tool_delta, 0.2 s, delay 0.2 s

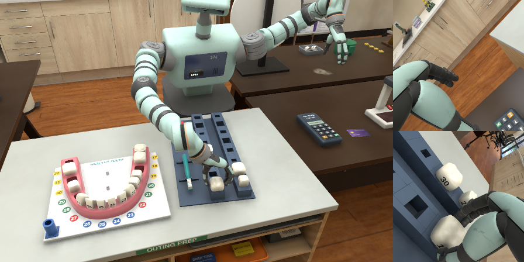R 65 678 679, 2 99 -12, 99 0 14, 45, tips 13 11 105, 18 68 106, 3 68 105. L 513 441 1098, 0 100 0, -26 0 97, 81, tips 13 10 103, 18 -89 104, 3 -90 105. Base. Camera 733, 0 58 81, 100 0 0

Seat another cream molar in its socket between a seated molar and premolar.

R501500505500500500492t500501500i500491500m500498500 L500500500 B500500500
